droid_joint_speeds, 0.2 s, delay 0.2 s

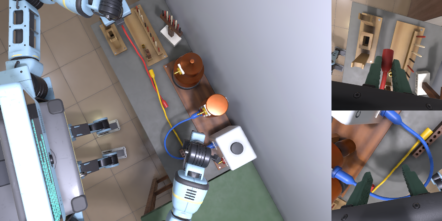R joints 106 25 -81 84 -94 86 87, 559 -83 984, 6 16 -98, -47 -87 -17, 56. L joints 108 84 -82 115 -98 101 133, 392 487 1006, -1 20 -98, 97 22 3, 20. Torso joints 449. Camera 469 7 2004, 1 6 -100, 97 -26 0

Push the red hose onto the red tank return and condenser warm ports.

[0.09, -0.24, 0.14, -0.21, 0.30, 0.18, 0.50, 0.50, 0.21, -0.05, 0.35, -0.30, 0.69, 0.18, -0.04, 1.00, 0.000]
